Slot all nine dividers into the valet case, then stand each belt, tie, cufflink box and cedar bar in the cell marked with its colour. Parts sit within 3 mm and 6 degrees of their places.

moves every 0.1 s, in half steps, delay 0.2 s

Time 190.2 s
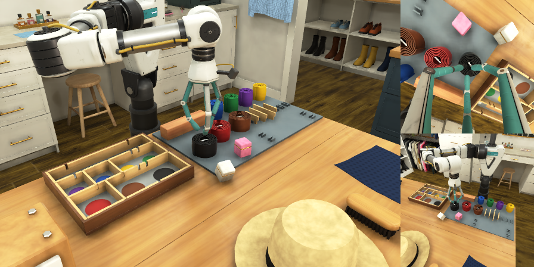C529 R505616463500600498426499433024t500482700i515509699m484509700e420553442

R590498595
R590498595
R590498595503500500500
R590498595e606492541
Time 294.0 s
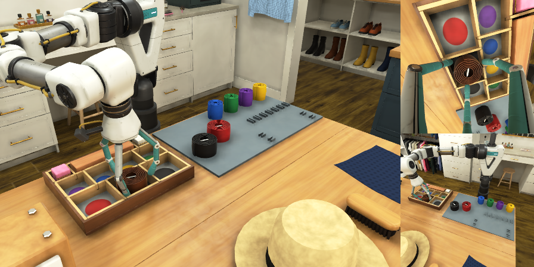C529 R458625414500599517505483598085t500451699i543524699m459524699e382558449

Rm498501500
R500494503
R500492503m499501500
R500490503
R500482503t500499501
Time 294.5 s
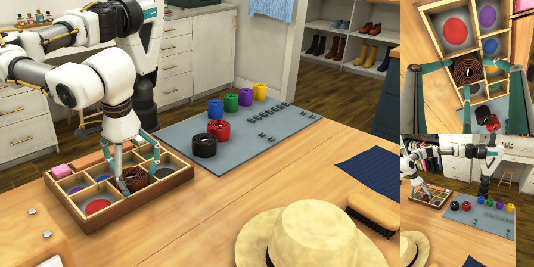C529 R458624413500598517505483598086t500451699i543525699m457525699e383558449

R497472503
R497462503
R499458504
R500468503
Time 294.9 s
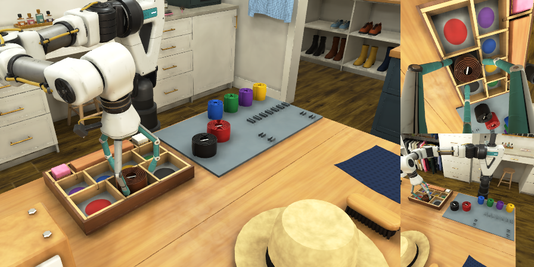C529 R458622413500599517505483598087t500450700i543525699m457525699e383557449

hold
hold
hold
R504478511t500503499i498499500m502498500
